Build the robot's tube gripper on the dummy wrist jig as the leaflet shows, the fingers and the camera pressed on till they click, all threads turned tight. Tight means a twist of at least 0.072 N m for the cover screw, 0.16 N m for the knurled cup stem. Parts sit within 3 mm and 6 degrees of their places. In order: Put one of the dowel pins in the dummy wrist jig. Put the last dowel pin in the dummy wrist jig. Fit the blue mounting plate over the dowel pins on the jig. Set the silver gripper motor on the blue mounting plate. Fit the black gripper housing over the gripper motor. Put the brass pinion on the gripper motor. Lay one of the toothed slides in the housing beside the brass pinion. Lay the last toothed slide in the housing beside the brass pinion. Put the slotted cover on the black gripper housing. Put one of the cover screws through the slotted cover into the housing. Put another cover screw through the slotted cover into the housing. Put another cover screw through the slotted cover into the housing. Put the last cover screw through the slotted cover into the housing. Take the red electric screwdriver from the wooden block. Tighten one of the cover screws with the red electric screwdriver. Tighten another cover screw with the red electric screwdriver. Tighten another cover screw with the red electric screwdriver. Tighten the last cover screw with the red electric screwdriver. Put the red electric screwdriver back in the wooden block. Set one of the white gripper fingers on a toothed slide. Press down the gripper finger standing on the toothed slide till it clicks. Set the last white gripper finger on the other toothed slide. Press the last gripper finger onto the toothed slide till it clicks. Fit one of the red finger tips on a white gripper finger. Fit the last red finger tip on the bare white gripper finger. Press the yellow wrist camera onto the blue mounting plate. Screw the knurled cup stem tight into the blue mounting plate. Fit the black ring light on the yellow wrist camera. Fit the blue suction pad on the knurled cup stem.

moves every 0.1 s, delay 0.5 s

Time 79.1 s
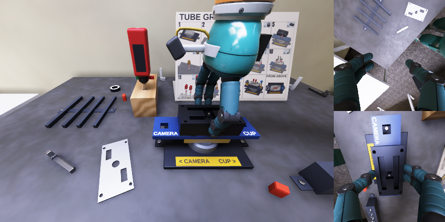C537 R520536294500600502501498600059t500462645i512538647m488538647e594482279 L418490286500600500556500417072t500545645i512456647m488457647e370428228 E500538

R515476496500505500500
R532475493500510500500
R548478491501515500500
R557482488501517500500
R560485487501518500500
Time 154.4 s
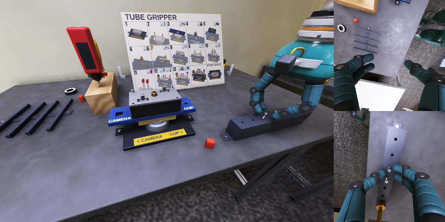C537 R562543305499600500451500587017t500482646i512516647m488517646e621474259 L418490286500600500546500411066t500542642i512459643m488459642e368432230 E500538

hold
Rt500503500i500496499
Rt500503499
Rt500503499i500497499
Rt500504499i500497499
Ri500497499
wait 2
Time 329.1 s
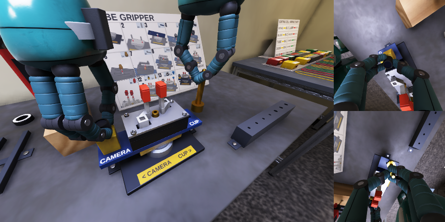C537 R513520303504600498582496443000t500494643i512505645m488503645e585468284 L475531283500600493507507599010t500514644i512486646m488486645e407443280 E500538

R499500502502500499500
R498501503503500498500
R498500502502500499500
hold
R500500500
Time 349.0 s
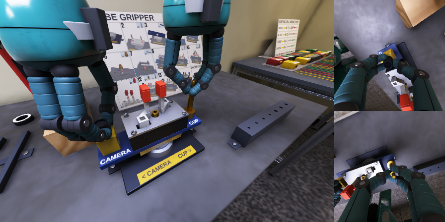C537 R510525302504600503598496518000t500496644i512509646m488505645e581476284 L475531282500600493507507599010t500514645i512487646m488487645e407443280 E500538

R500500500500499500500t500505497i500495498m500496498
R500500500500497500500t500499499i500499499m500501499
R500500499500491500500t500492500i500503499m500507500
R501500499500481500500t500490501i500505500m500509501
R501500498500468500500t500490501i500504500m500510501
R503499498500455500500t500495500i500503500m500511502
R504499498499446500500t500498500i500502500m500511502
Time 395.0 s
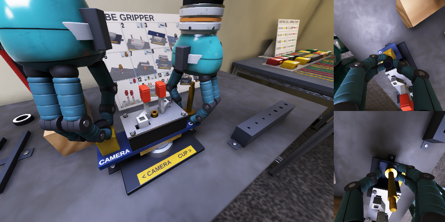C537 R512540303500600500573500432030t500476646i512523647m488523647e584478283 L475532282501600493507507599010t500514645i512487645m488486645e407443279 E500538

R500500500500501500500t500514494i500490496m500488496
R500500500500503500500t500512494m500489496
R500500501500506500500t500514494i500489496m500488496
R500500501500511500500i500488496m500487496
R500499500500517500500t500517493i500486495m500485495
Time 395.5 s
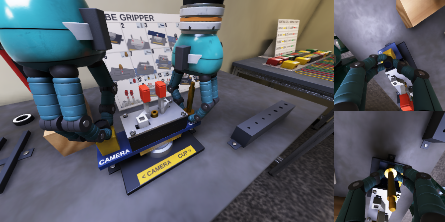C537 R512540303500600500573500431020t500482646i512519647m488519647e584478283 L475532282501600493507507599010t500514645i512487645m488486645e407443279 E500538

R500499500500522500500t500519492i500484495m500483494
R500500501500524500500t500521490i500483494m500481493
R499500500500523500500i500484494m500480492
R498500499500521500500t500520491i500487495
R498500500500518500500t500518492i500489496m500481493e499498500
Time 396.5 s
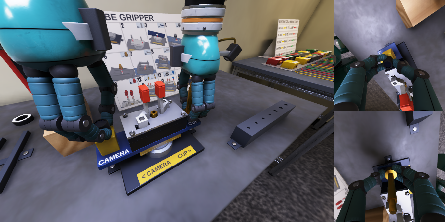C537 R513540303500600500527500404016t500484645i512514646m488520647e584480283 L475532282500600493507507599010t500514645i512487645m488486645e407443279 E500538

Rt500504499i500498499m500495499
R496500499500499501500t500499500i500501500m500501500
Rt500498500i500502500m500502500
R497500499500499500500t500497500i500503500m500503500
R497500499500496500500t500496500i500503500m500504500
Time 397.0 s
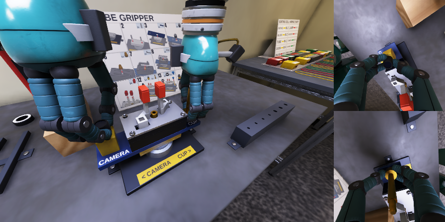C537 R513540304500600500521500402016t500484645i512514646m488520647e585480283 L475532282500600493508507599010t500514645i512487645m488486645e407443279 E500538

R497500499500492500500t500494500i500507500m500506500
R498500499500484500500i500507500m500506499
R499500499500477500500t500496500i500507500
R500500499500475500500i500503500m500499499
R500500500499475500500i500500499m500497500
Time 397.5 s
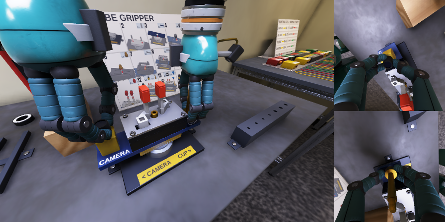C537 R512540304500600500523500403022t500481645i512518646m488522647e584480283 L475532282501600493508507599010t500514645i512487645m488486645e407443279 E500538

R500500500499477500500i500499500
R500500500500482500500i500499500
R500500500500490500500
hold
hold
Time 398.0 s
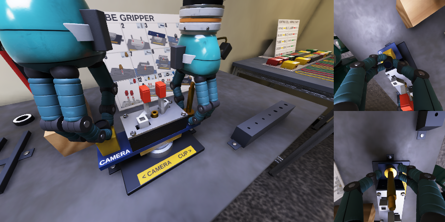C537 R512540303500600500556500417035t500475645i512526647m488527646e584479283 L475532282501600493508507599010t500514645i512487645m488486645e407443279 E500538

Rt500504500i500496500m500496500
Rt500505500m500495500
Rt500505500i500496500m500495500
Rt500505500i500496500m500495500
R500501500500501501500t500505500i500496500m500495500
Ri500496500
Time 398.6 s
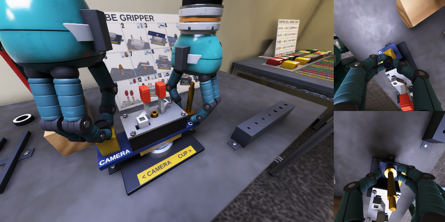C537 R512540303500600499573499432033t500474645i512525646m488525647e584478283 L475532282501600493508507599010t500514645i512487645m488486645e407443279 E500538

R500500500500502500500t500505498i500497499m500496498
R500500500500503499500t500516493i500488496m500487495
R500500501500506500500t500525487i500481492m500480491
R500500501500511500500m500481492
R500500500500517500500t500524488i500481492m500481492
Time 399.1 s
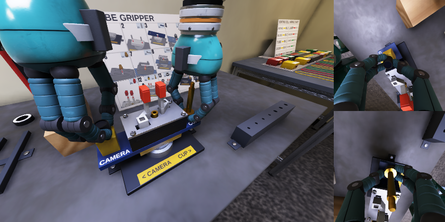C537 R512540303499600499573500431021t500481646i512519647m488519647e584478283 L475532282501600493508507599010t500514645i512487645m488486645e407443279 E500538

R500499500501521500500t500524488i500481492m500480492
R500499501501524500500t500525487i500480492m500479491
R499499501500524500500m500478491
R499499500500522500500
R498499500500518500500t500524488i500484493m500476490
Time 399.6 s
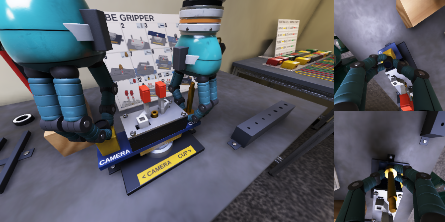C537 R512540303500600499563499422017t500484644i512518646m488517646e584479283 L475532282501600493508507599010t500514645i512487645m488486645e407443279 E500538

R497500499500511501500
Rt500523488i500487494
R496499499
Rt500522489i500488495m500476491
Rt500517493i500491497m500482494
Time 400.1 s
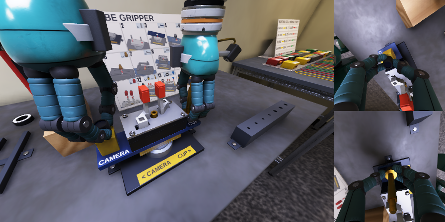C537 R513540303500600500527500404015t500484644i512514645m488519646e584480283 L475532282500600493507507599010t500514645i512487645m488486645e407443279 E500538

R496499499500500500500t500506498i500497499m500494498 Li500521491m500522489
Rt500499500i500501500m500501500
R496500499500499501500t500498500i500502500m500502500
R496500499500498501500t500497500i500503500m500503500
R497500499500496500500t500496500i500503500m500504500
R497500499500492500500t500494500i500506500m500505500
R498500500500484500500i500507500m500505500
R499500500500478500500i500507500
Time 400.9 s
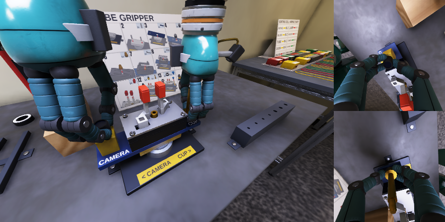C537 R513540303500600500521500402018t500483645i512515646m488521647e584480283 L475532282500600493508507599010t500514644i512486646m488486645e407443279 E500538

R500500500500475500500t500498501i500503501m500499500
R500500499500475500500
R500500500500477500500i500499501
R500500500500482500500i500499500
R500500500500490500500
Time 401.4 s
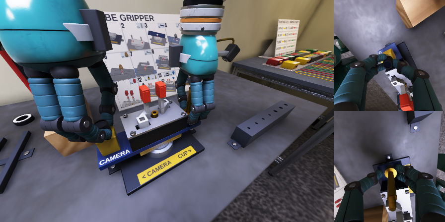C537 R512540303500600500535500406031t500476645i512522646m488526647e584480283 L475532282501600493508507599010t500514644i512486646m488486645e407443279 E500538

hold
hold
Rt500505500i500495500m500495500
Rt500506500i500494500
Rt500506500m500494500
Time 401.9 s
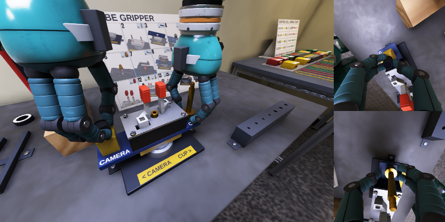C537 R512540303500600500571500430034t500474646i512525647m488525647e584479283 L475532282501600493508507599010t500514644i512486646m488486645e407443279 E500538

Rt500506500i500494500m500494500
R500500500500501500500t500503499i500497499m500498499
Rt500511495i500490496m500491496
R499500501500501500500t500520490i500483493m500484493
R499500501500503501500t500522490i500482493m500483494
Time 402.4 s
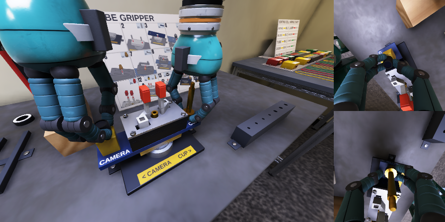C537 R512540303500600500573500432025t500479646i512521647m488521647e584479283 L475532282501600493508507599010t500514644i512486646m488486645e407443279 E500538

R500499500500507501500t500524488i500480492m500481493
R500499500500511500500t500525487i500479491m500480492
R500499500500516500500
R500499501500521500500t500524488m500481492
R500499501500524500500
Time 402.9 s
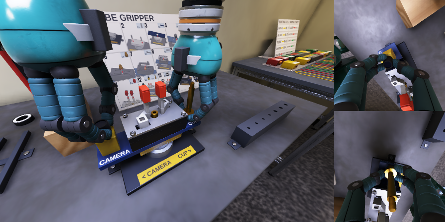C537 R511540303500600500572500430018t500483644i512518646m488518646e584479283 L475532282501600493508507599010t500514644i512486646m488486645e407443279 E500538

R499500500500525500500t500522488i500481492e499499501
R498500499500522500500t500522489i500483493
R497499499500518500500
R496499499500511501500i500486494m500477491
hold
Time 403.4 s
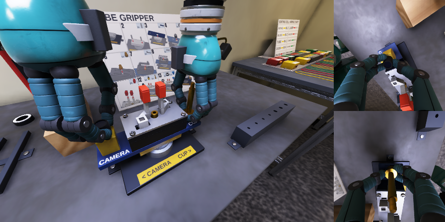C537 R512540303500600500549500413016t500484644i512516646m488519646e584480283 L475532282500600493508507599010t500514644i512486646m488486645e407443279 E500538

hold
R495500499500500500500t500516493i500491496m500482494
Rt500505498i500497499m500494499
R495499498500499501500t500499500i500501500m500501500
Rt500498500i500502500m500502500
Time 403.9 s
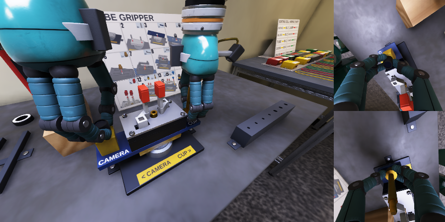C537 R513540304500600500521500402015t500485644i512513645m488520646e584479283 L475532282500600493507507599010t500514644i512486646m488486645e407443279 E500538

R496500498500497501500t500497500i500503500m500503500
R497500499500492500500t500497500i500503500m500504500
R497500499500484500500t500494500i500507500m500506500
R498500499500478500500t500494501i500507500m500505500
R499501500500475500500i500507500m500501500
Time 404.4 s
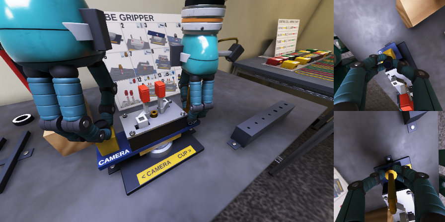C537 R512540304500600500523500403019t500482645i512516646m488521647e584479283 L475532282500600493507507599010t500514644i512486646m488486645e407443279 E500538

R500501500500475500500i500503500m500498500
R500500500499477500500i500500501
R500500500499482500500i500499500
R500500500500490500500
hold
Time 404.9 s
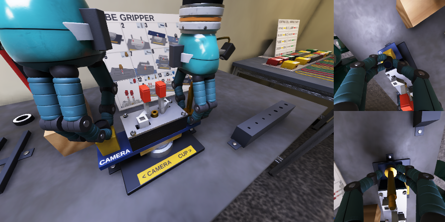C537 R511540303500600500548500412033t500476645i512524646m488527647e584479283 L475532282501600493507507599010t500514644i512486646m488486645e407443279 E500538

hold
R500500500500500500500
Rt500504500i500496500m500496500
Rt500505500i500495500m500495500
Rt500505500i500495500m500495500
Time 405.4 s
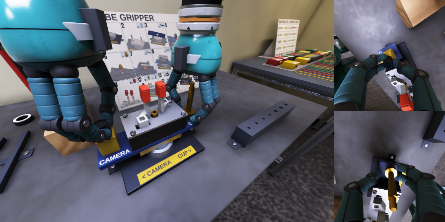C537 R511540303500600500573500432033t500475645i512525647m488525647e584478283 L475532282501600493508507599010t500514644i512486646m488486645e407443279 E500538

Rt500505500i500495500m500495500
R500500500500501500500t500504500i500495500m500495500
Rt500503499i500497499m500498499
Rt500512495i500490496m500491496
R500501501500501500500t500521490i500483493m500484493
R500500501500503500500t500522489i500482493m500483493
R500500500500507500500t500523488i500481492m500482493
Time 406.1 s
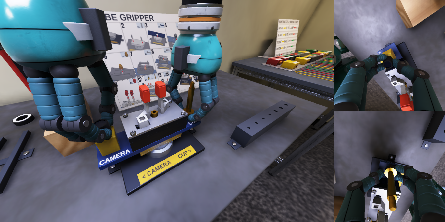C537 R511540303500600500573500432022t500481645i512520647m488519647e584478283 L475532282501600493507507599010t500514644i512486646m488486645e407443279 E500538

R500500500500511500500t500518492i500485494m500486495
R500499500500516500500t500520490i500482493m500484494
R500499501500522500500t500523488i500480492m500481492
R500499501500524500500t500526486i500478491m500478491
R499499500500524500500i500479491
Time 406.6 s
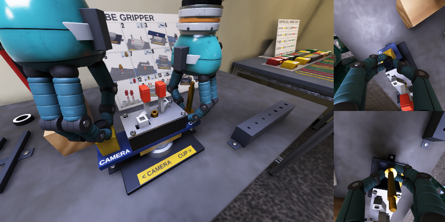C537 R511540303500600500570500429017t500484644i512518646m488517645e584478283 L475532282501600493507507599010t500514644i512486646m488486645e407443279 E500538

R498499500500522500500m500477490
R498499499501518501500i500482492
R497499499501511501500
hold
Rt500524487i500485493
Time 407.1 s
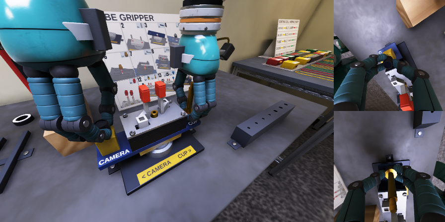C537 R512540303500600499541499409016t500484644i512516646m488518646e584479283 L475532282500600493507507599010t500514644i512486646m488486645e407443279 E500538

hold
Rt500518491i500489495m500481493
Rt500506497i500496498m500493498
R496499499500500500500t500499500i500501500m500501500
R496499499500499500500t500498500i500502500m500502500
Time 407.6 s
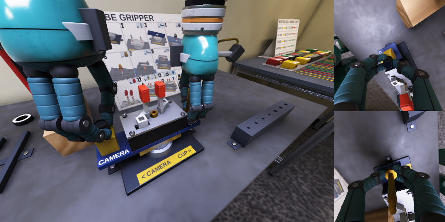C537 R512540303500600500521500402016t500484644i512514645m488519646e585480283 L475532282500600493507507599010t500514644i512486646m488486645e407443279 E500538

R496500499500498501500t500498500i500503500m500503500
R497500499500496501500t500497500i500504500m500504500
R497500499500492500500t500497500m500504500
R497500499500485500500m500505500
R499500500500478500500
R500500500500475500500m500501500
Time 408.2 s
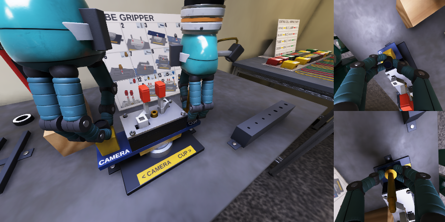C537 R512540303500600500522500403021t500481644i512517646m488521646e584480283 L475532282500600493507507599010t500514644i512486646m488486645e407443279 E500538

R500500500500475500500i500499499m500498500
R500500500500477500500
R500500500500482500500
R500500500500490500500
hold
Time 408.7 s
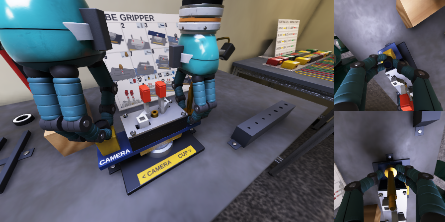C537 R511540303500600500548500412028t500478644i512521646m488526646e584479283 L475532282501600493507507599010t500514644i512486646m488486645e407443280 E500538

Ri500499500
hold
Rt500501501i500499501m500497500
Rt500502501i500498501m500496500
Ri500497501m500496500
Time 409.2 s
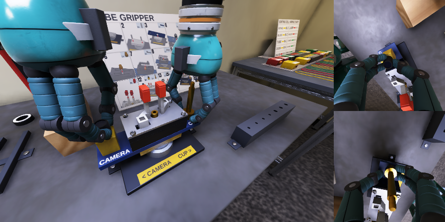C537 R511540303500600500573500432027t500478644i512521645m488524646e584478283 L475532282501600493507507599010t500514644i512486646m488486645e407443279 E500538

Rt500503500i500501500m500496500
Rt500504500i500502500m500496500
Rm500496500
R500500501499501500500t500505499i500495499m500496499
Rt500514494i500486496m500488496
R500500500500503500500t500523488i500479492m500481492
R500500500501507500500t500522489i500482493
R500500500500511500500t500519492i500484495m500484494
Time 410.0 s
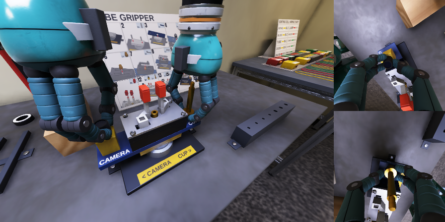C537 R511540303500600500573500432022t500481645i512521646m488519646e584478283 L475532282501600493507507599010t500514644i512486646m488486645e407443279 E500538

R500500500500516500500t500520491i500483495m500483494
R500500501500521500500t500523489i500481493m500481492
R500500500500524500500t500525487i500480492m500479491e501499500
R499500500500524500500m500478490
R498500499500522500500t500524488i500483493m500478491
